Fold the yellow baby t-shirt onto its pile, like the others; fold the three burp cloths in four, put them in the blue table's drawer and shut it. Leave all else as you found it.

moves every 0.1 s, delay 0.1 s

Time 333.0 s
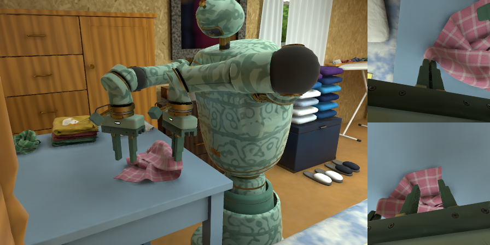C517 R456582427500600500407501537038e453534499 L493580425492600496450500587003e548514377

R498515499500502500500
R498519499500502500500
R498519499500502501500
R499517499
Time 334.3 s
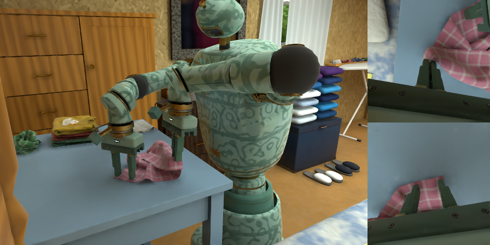C517 R455594427500600500409500540038e455542499 L493580425492600496450500587003e548514377

R500502501
R500502501
R501502500
R501503500
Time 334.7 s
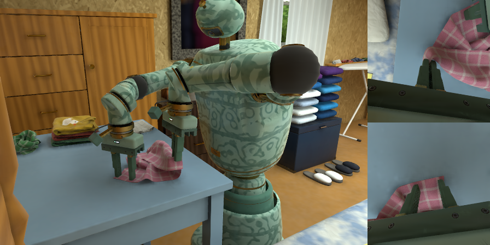C517 R455595427500600500408500540038e455542499 L493580425492600496450500587003e548514377

hold
R501502500500500499494
hold
hold
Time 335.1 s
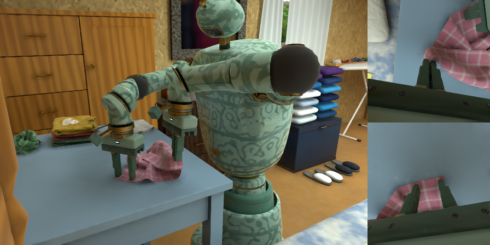C517 R455595427500600500408500540032e455542499 L494580425492600496450500587003e548514377

hold
R501502500500500500493
R502502500
R502502500500500500494
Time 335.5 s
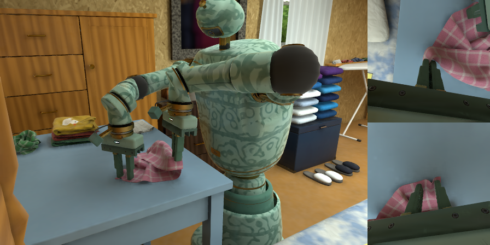C517 R455595427500600500408500540025e455542499 L494580425492600496450500587003e548514377

hold
R501502500500500500494
R502502500
R502502500500500500497
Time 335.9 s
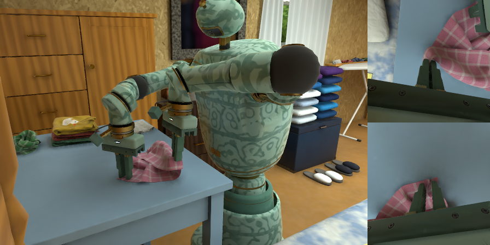C517 R455595427500600500408500540014e455542499 L494580425492600496450500587003e548514377

hold
R501502500500500499497
hold
R501503500
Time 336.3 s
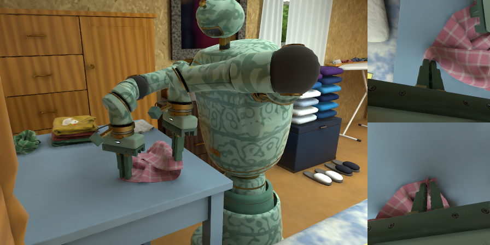C517 R455595427500600500409500540009e455542499 L494580425492600496450500587003e548514377

hold
hold
R501502500
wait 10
R501503500
hold
R501502500
hold
hold
hold
hold
hold
hold
hold
hold
R501503500
hold
R501502500
hold
hold
hold
hold
hold
hold
hold
R501503500
hold
R501502500
hold
hold
hold
hold
hold
hold
hold
R501503500
hold
R501502500
hold
hold
hold
hold
hold
hold
hold
R501503500
hold
hold
R501500500
hold
R501501500
hold
hold
R501501500
R501500500
hold
hold
R501501500500500500495
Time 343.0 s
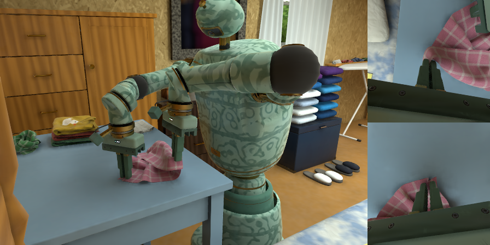C517 R455595427500600500409500540007e455542499 L493580425492600496450500587003e548514377

hold
hold
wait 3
R499493503500502501500 L498494498
R496484505499504502500 L494488496499500501500
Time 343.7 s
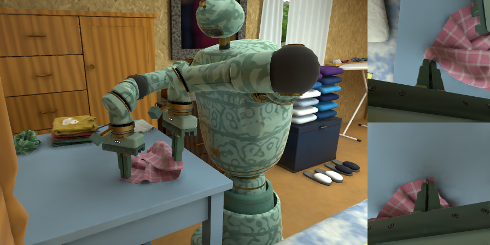C517 R455594427500600500409500541002e454542499 L493580425493600496450500587003e548514377

R492473508498507503500 L490481494498500502500
R489467510498509503500 L487476492498500503500
R487463511497509504500 L484473490498500504500
R486463510497509504500 L483473489498500504500
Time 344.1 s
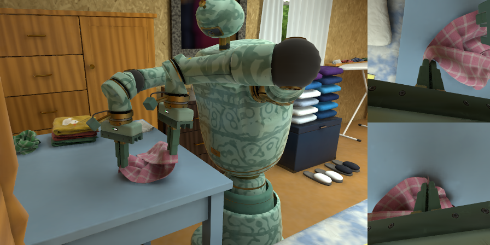C517 R452583430496600497413498550002e449534504 L489572421489599494450500587003e549509378

R484463511497509505500 L481472488497500504500
R483464511496509505500 L479472487497499504500
R482463511496509505500 L477471486497500504500
R481463511496509504500 L476471486497500505500
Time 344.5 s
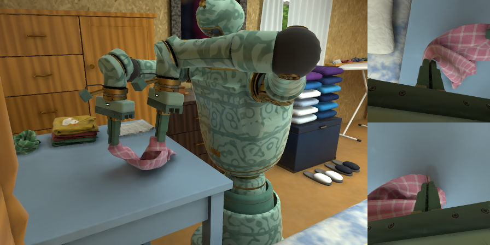C517 R445568434488599492421495561002e445523510 L480560416484598490450500586003e548505380

R481464510496509504500 L476471486497500505500
R480465509495509505500 L476472485497500505500
R480465507495509505500 L475471485497500505500
R481465504496508505500 L475471485497500505500
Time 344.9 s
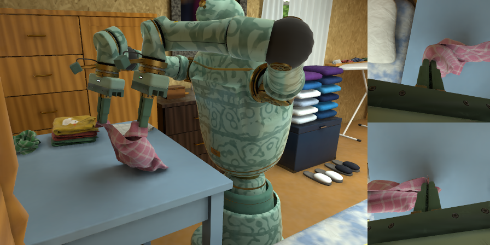C517 R437553438480597488430495571002e444514515 L470548410478597487450500587003e545501383

R483466501496508505500 L475471484497500504500
R483467499496507505500 L475472484497500504500
R483468498495506504500 L475472485497500505500
R482468497495505504500 L474471485497500506500
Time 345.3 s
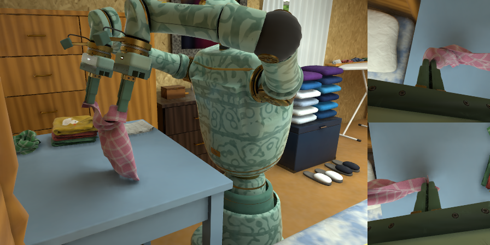C517 R430541438474595485437495578002e446508516 L461538404473595484450501587003e541499385

R482469495496504504500 L475472484497499505500
R481469494496504504500 L474472483497499505500
R480470493495505505500 L474472484497500505500
R480471493495505505500 L474472484497500505500
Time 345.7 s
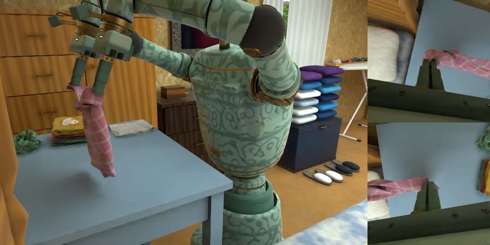C517 R421526436467592481443497582002e451502512 L449525396466592480450500586003e533496391

R481474491496504504500 L476474485497500505500
R483476491496504504500 L478477486497500505500
R487482492497503503500 L483482489498500504500
R491486495497502503500 L488487492498500503500
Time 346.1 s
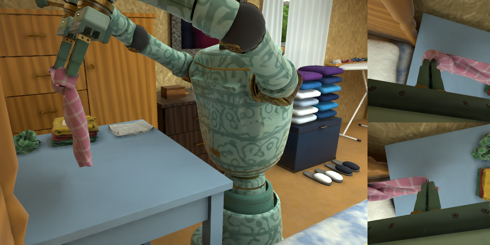C517 R413516433462590478449499586002e461498504 L439515390461589477450500587003e526495398

R496493497 L494493496
R498497499
hold
hold
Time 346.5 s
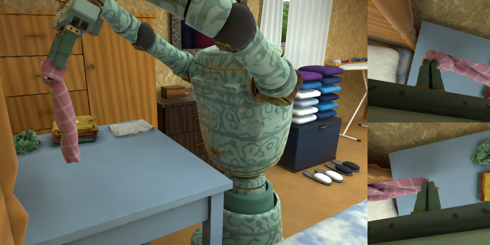C517 R411513432459588476450500586002e463498502 L436513388460588476450500587003e524494399

R501499501500501500500
hold
hold
hold
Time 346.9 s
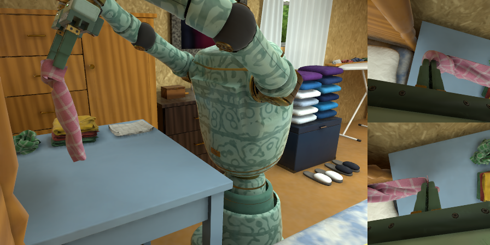C517 R411513432459588477450500587002e463498502 L437513388459588476450500587003e524494399

hold
hold
hold
hold
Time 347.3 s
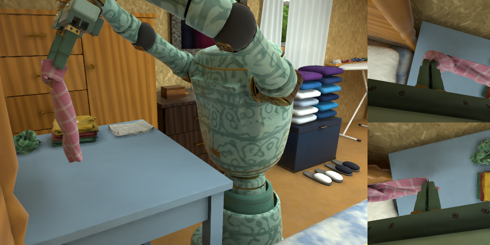C517 R411513432459588477450500587002e463498502 L437513388459588476450500587003e524494399

hold
hold
hold
hold
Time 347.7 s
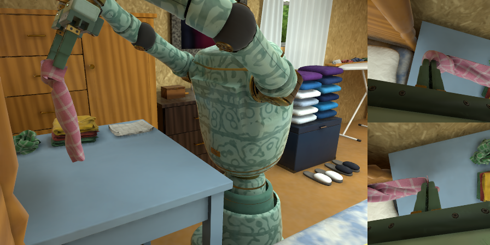C517 R411513432459588477450500587002e463498502 L437513388459588476450500587003e524494399

hold
hold
hold
hold
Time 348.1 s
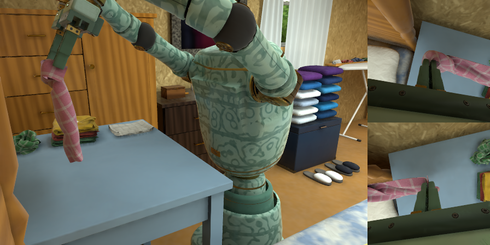C517 R411513432459588477450500587002e463498502 L437513388459588476450500587003e524494399

hold
hold
hold
hold
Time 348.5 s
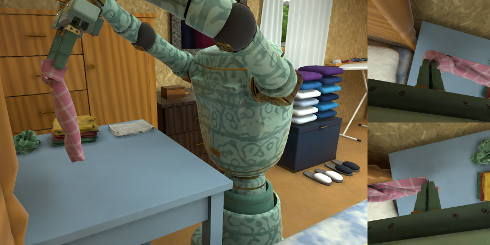C517 R411513432459588477450500587002e463498502 L437513388459588476450500587003e524494399

hold
hold
hold
hold
L501499501499503499500
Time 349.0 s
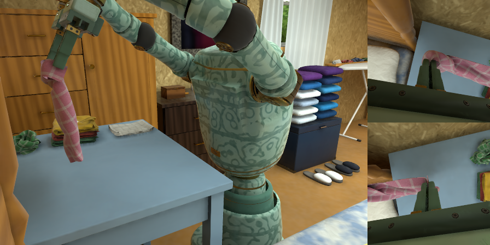C517 R411513432459588477450500587002e463498502 L437513388459588476450500587003e524494399

L500499501497507498500
L500499501494512497500
L500499501493515496500
L501498501492516496500
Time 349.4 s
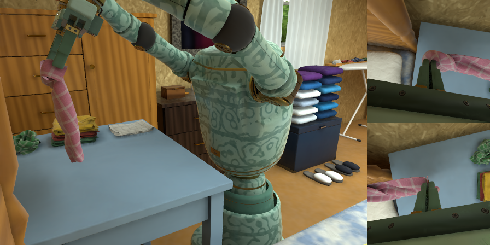C517 R411513432459588477450500587002e463498502 L436513388460588476464508593003e524495399

L501498501492517496500
L501499501492517495500
L501499501492517495500
L500499501492516495500
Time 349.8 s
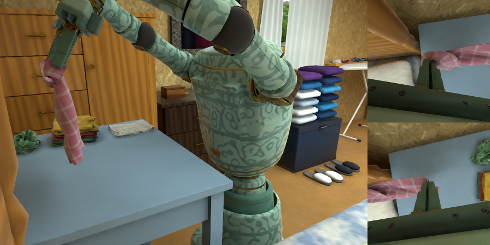C517 R411513432459588477450500587002e463498502 L436512388459588476485519597003e523496398

L500499501493516496500
L500499501493517496500
L501499500492517495500
L501499500492517495500
